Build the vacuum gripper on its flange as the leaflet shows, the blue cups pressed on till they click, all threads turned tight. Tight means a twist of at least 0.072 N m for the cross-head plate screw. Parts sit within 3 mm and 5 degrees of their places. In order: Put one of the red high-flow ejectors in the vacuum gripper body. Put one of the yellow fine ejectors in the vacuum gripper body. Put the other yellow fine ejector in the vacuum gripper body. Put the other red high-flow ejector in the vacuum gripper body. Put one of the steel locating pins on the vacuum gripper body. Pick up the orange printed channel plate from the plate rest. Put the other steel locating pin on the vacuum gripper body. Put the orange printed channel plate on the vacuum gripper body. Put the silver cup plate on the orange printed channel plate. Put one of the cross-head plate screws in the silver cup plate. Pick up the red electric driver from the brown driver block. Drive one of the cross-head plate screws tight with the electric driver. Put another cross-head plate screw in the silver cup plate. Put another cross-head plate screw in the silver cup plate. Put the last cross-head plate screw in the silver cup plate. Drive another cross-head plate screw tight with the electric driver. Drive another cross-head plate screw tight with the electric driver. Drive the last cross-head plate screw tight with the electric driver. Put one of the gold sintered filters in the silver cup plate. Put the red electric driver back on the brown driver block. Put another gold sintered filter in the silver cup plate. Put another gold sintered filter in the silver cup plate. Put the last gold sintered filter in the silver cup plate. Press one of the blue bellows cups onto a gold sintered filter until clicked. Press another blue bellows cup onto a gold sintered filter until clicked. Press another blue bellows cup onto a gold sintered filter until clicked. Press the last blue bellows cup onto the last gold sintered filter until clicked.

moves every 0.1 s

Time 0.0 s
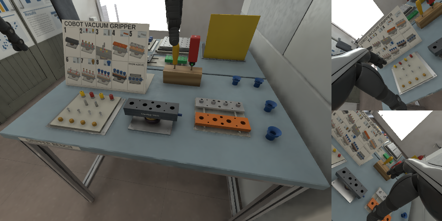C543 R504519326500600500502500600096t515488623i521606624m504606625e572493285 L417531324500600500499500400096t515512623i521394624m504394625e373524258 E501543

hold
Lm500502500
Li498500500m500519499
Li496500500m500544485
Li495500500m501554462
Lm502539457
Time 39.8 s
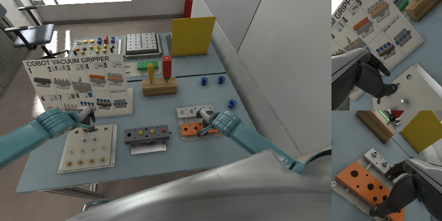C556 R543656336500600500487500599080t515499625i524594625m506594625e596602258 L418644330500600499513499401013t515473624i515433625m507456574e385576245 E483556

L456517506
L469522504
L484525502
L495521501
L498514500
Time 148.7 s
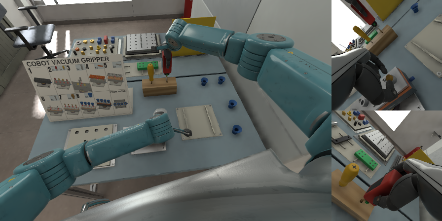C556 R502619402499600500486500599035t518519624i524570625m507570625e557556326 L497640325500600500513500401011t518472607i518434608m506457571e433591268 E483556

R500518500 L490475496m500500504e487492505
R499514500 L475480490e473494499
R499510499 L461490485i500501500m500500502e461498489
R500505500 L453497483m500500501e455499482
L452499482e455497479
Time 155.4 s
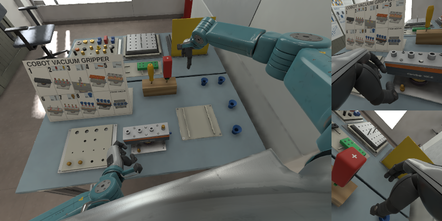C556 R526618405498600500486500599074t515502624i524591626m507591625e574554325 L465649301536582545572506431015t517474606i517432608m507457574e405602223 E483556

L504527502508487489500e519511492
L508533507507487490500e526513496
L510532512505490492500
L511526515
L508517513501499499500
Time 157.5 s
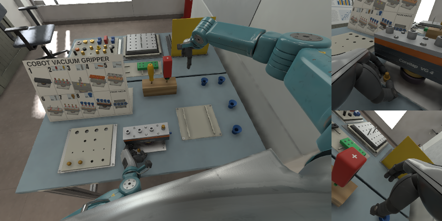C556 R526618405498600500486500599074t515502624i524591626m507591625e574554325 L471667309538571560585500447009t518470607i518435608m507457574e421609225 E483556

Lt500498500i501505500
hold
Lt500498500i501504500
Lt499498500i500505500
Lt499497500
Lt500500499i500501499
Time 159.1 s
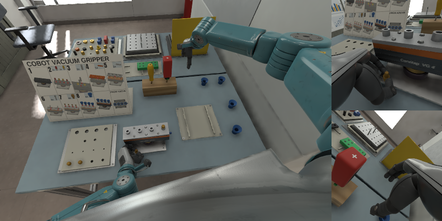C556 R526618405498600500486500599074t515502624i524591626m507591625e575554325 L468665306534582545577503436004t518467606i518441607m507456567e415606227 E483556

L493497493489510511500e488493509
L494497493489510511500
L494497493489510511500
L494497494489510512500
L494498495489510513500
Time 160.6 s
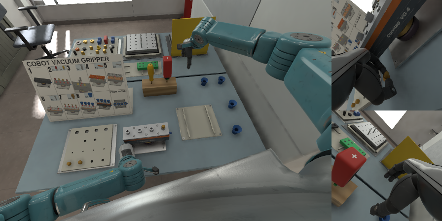C556 R526618405498600500486500599074t515502624i524591626m507591625e574554325 L457664298470595496531506405004t518467606i518441607m507456567e415601246 E483556

L497502498495508516500
L497502499495509516500
L496503499495509516500
L496503498495508515500e510498510
L496504498495508515500
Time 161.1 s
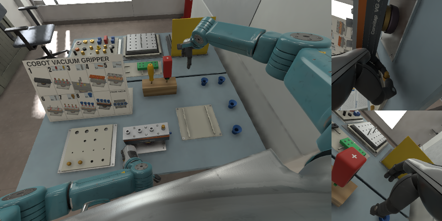C556 R526618405498600500486500599074t515502624i524591626m507591625e574554325 L454665297442582495514504401004t518467606i518441607m507456567e421601250 E483556

L496506498495508515500
L497507498496506511500
L499507499498503506500
L500505500499502502500
hold
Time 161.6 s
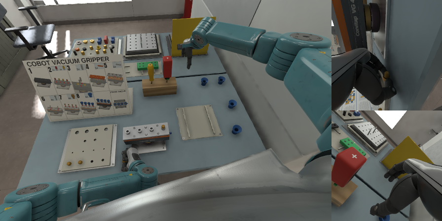C556 R526618405498600500486500599074t515502624i524591626m507591625e574554325 L453668296429570497504500400004t518467606i518441607m507456567e425601252 E483556

hold
hold
L500501500i500501500
L500502500t500500501i500501500
Lt500501500i500499500
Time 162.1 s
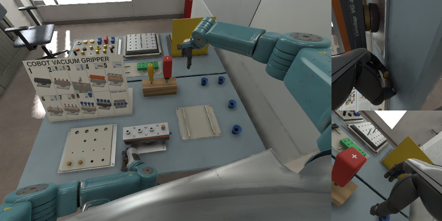C556 R526618405498600500486500599074t515502624i524591626m507591625e574554325 L453668297429571497504500400004t518467606i518441608m507456567e425601252 E483556

Lt501502500i500498500
Lt501503501i500497500
L500501499500500499500t500504501i499497500
L499500499500499492500t500508502i499492500m500500503
L498499499501499485500t500509502i499492500m500501505
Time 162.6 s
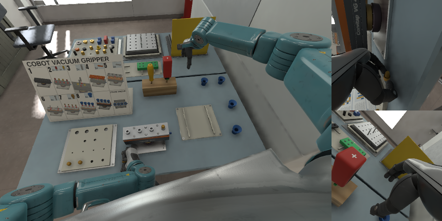C556 R526618405498600500486500599074t515502624i524591626m507591625e574554325 L453668296435576497505500400014t517473607i517434607m507456569e423601251 E483556

L498498500502500481500t500507501i500495500m500501505
L498498500501500481500t500504499i500499500m500500504e470492492
L498498500501500481500t500500499i500501500
L498498500501500481500t500497499
L498498500501499481500t500496500
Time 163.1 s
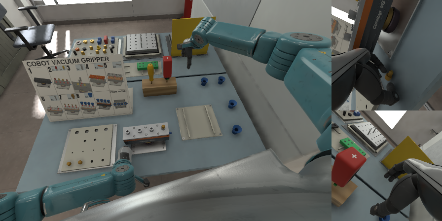C556 R526618405498600500486500599074t515502624i524591626m507591625e574554325 L453668296465594498505500400017t518476606i517432607m507456574e408597246 E483556

L498499500501499480500
L498499500501500480500e475489487
L498500500502500481500
L498500500502500481500
L498501500501500481500
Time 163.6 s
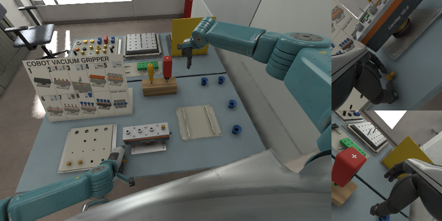C556 R526618405498600500486500599074t515502624i524591626m507591625e574554325 L453668296500600501506501400015t518474607i517432607m507456574e396592239 E483556

L498501500501499481500
L498501499501499480500
L498500500501500480500
L498501500501500481500e489492489
L499501500501500481500
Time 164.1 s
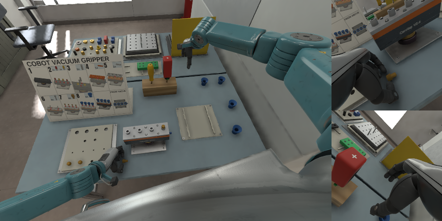C556 R526618405498600500486500599074t515502624i524591626m507591625e575554325 L454668296535594502507500400015t518474607i517432607m507456574e389588231 E483556

L499501500501500481500
L498501500501500481500
L498501499502499480500
L498500500502499480500
L499501499501500482500
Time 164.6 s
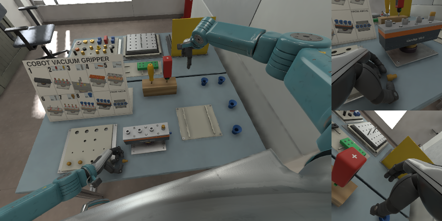C556 R526618405498600500486500599074t515502624i524591626m507591625e574554325 L454668296566575505507500400015t518474607i517432607m507456574e389589224 E483556

L500500500501500489500
hold
hold
hold
hold
L502503501500501500500
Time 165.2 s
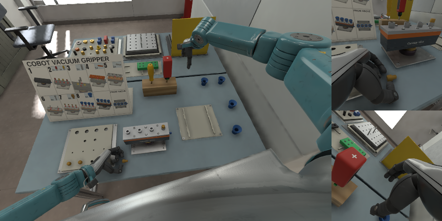C556 R526618405498600500486500599074t515502624i524591626m507591625e574554325 L454668296570571505507500400015t518474607i517432607m507456574e390591223 E483556

L505505501
L505505501500501500500
L504504500
hold
L501502500i500501500
Lt499498499i500503499m500500497
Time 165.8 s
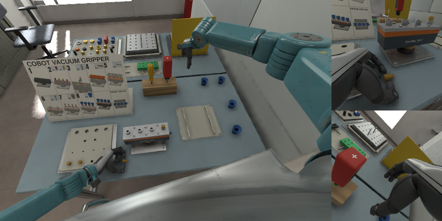C556 R526618405498600500486500599074t515502624i524591626m507591625e574554325 L456669297570571505506500400015t518474606i517433607m507456574e392592224 E483556

hold
Lt499498499i500503500m500500497
Lt499498500i500502500m500500497
Li500502500m500500497
Lt500498500i500502500m500500497
Lt500498500i500502500m500500497
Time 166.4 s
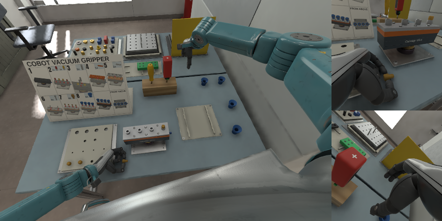C556 R526618405498600500486500599074t515502624i524591626m507591625e574554325 L456669297570571504506500400009t518471605i518437606m507456568e392592224 E483556

L500497500t500497500i500502500m500500497
L501492500500500501500i500502500
L504485503501502507500t500498500i500502500
L508480505502504514500t500498500i500502500m500499499
L510478505503504517500t500497501i500503502m499500509
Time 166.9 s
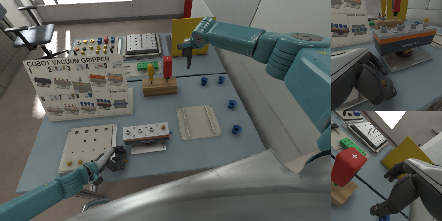C556 R526618405498600500486500599074t515502624i524591626m507591625e575554325 L458664298563578504503502400005t518467605i518440606m507456565e388588227 E483556

L510478504503504518500t500496501i500503502e491484522
L508480503502504516500i501504501e494486522
L504489502501502509500t500497500i501505500e497492514
L502497501i501506500m500500501
Lt500498500
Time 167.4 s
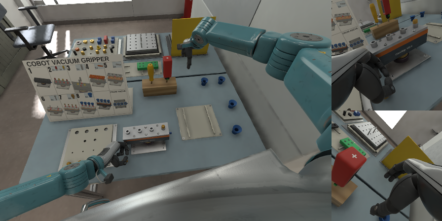C556 R526618405498600500486500599074t515502624i524591626m507591625e574554325 L460657299545589504498506400000t518463606i519446608m506456574e385583235 E483556

Lt500498500i500503499
Lt500496500
L498502500500499498500t500504500i499492500
L494505499499499495500t499510500i498486500
L491507498499498492500t499514501i498485500
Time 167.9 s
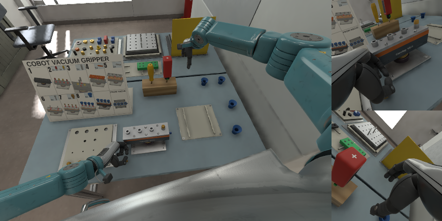C556 R526618405498600500486500599074t515502624i524591626m507591625e574554325 L460658299548588504499505400002t518465607i518441608m506456574e385583234 E483556

L491508497499498491500
L491509497499498491500t500505500i499494500
L490509497498498492500t500502499
L490509497498498492500i500499500
L491508497499498491500
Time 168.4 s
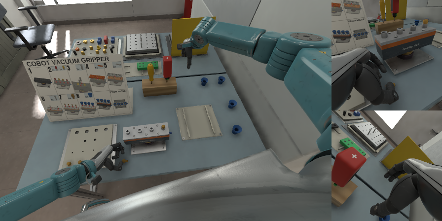C556 R526618405498600500486500599074t515502624i524591626m507591625e574554325 L455662298561579504503502400017t517475606i517430608m506456574e385585227 E483556

L491508497499498491500
L491509497499498492500
L493507498499499494500
hold
hold
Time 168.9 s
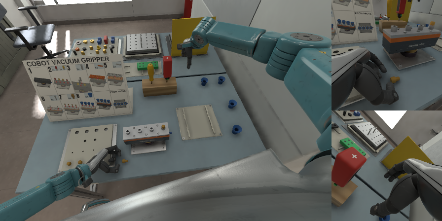C556 R526618405498600500486500599074t515502624i524591626m507591625e575554325 L452665296570571504506500400017t517475606i517430608m506456574e387588224 E483556

hold
L504503500
L507506501
L508508501500499499500
L508508501
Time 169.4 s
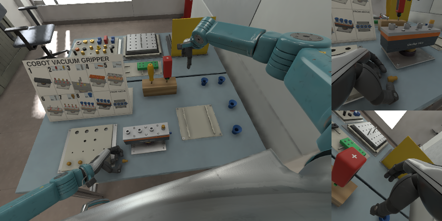C556 R526618405498600500486500599074t515502624i524591626m507591625e574554325 L454667297571571504506500400017t517475606i517430608m506456574e389590224 E483556

L507506500500500500500
L505504501
hold
hold
hold
Lt500495500i500505500
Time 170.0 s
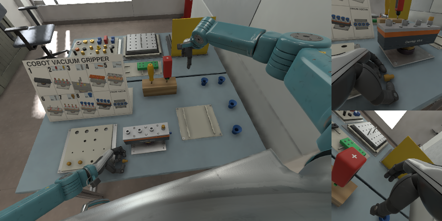C556 R526618405498600500486500599074t515502624i524591626m507591625e574554325 L456669297571571504506500400017t517475606i517431608m506456574e391592224 E483556

hold
Li500505500
Li501505500
Li501505500
Lt501498500i501505500
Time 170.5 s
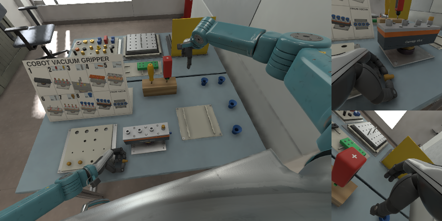C556 R526618405498600500486500599074t515502624i524591626m507591625e574554325 L456669297571571504506500400008t517470606i518439608m506456574e391592224 E483556

Lt500497500i500505500
Lt500496500i500505500
Lt500500499i500501499
Lt500499499i500502498m500500499
Lt501498498i501504497m500500497
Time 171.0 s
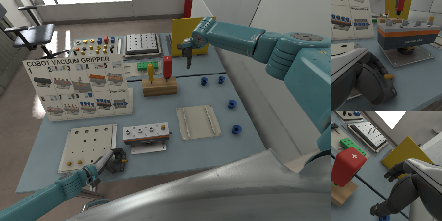C556 R526618405498600500486500599074t515502624i524591626m507591625e574554325 L456669297571571504506500400004t517468606i518442608m506456574e391592224 E483556

Li501503498
Lt500498499i500504499m500500497
Lt499499500i500503500m500500497
Li500503499m500500497
hold
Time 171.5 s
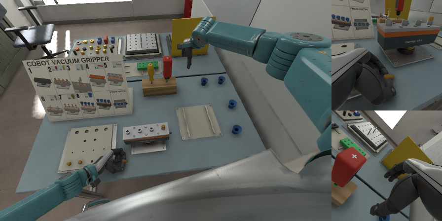C556 R526618405498600500486500599074t515502624i524591626m507591625e575554325 L456669297571571504506500400003t517467606i518442608m506456569e391592224 E483556

Lt500499499
hold
hold
L500497500
L501492500500500501500
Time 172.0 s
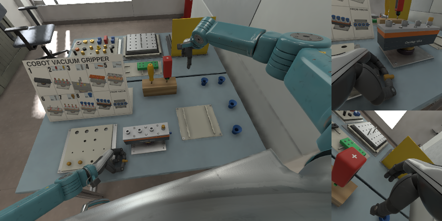C556 R526618405498600500486500599074t515502624i524591626m507591625e574554325 L456668297571571504506500400003t518467606i518442608m506456568e391592224 E483556

L504485502501502507500
L508480504503503514500
L510478505504504518500
L510478505503504518500e490483524
L510478505503504518500e493484526
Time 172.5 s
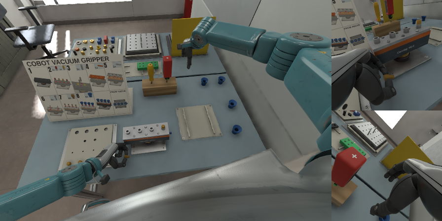C556 R526618405498600500486500599074t515502624i524591626m507591625e574554325 L460658299549587505500506400003t518467606i518442608m506456568e386585231 E483556

L510478504503504518500i501504498m500500499
L510478504503504518500t500498499
L510479504503504518500m500499498
L511479505503504517500
L511480506503504518500t500499499
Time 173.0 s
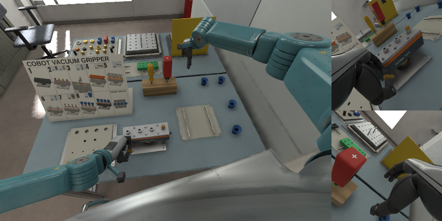C556 R526618405498600500486500599074t515502624i524591626m507591625e574554325 L464647302519598508490510401004t518467606i519442608m506455566e387581243 E483556

L512481507503504518500t500500499i500503498m500500501e515499530
L512482507503504518500e519499531
L512484509503504518500e522500530
L513486510503504518500e526501530
L514489511503504518500e529501529
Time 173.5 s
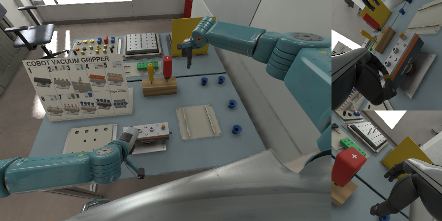C556 R526618405499600500486500599074t515502624i524591626m507591625e575554325 L469638306487598514479511403004t518468606i518442608m506456567e398581259 E483556

L515490513504504518500e532500528
L516491516504503518500e534498527
L517494517503503518500e536498526
L517495518503504518500e537497523
L518497519503504518500e537496520
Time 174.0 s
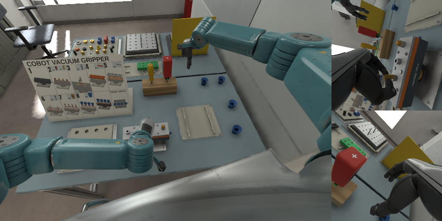C556 R526618405498600500486500599074t515502624i524591626m507591625e574554325 L477634315457588522469508405004t518468606i518442608m506456567e416580273 E483556

L518497519504504517500e538495518
L517499519504504517500
L514504516503503514500
L511508512502502510500e524505501
L506507506501502506500e513506498
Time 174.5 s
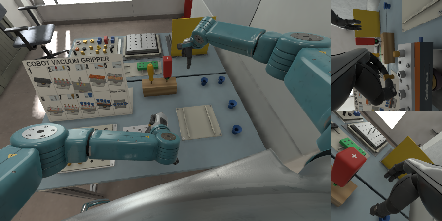C556 R526618405498600500486500599074t515502624i524591626m507591625e574554325 L484635324437573528462504407004t518468606i518442608m506456567e434579279 E483556

hold
hold
hold
L500504500
L500507500e500508494
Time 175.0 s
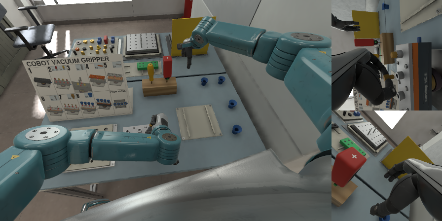C556 R526618405498600500486500599074t515502624i524591626m507591625e574554325 L484637324437572529462504408004t518468606i518442608m506456567e435580278 E483556

L500507500e500510492
L499505500e499508493
L499504500e499507494
L500505500e500507494
L500506500e501508494
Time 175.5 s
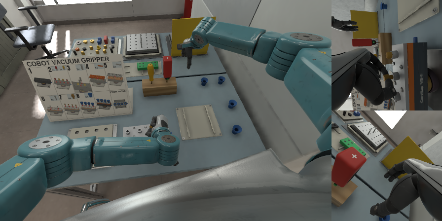C556 R526618405498600500486500599074t515502624i524591626m507591625e574554325 L484640324437572529462504408004t518468606i518442608m506456567e435585275 E483556

L500506500e501508494
L500504500
hold
hold
L500502500i500502500m500500501
Li500501500e500505495
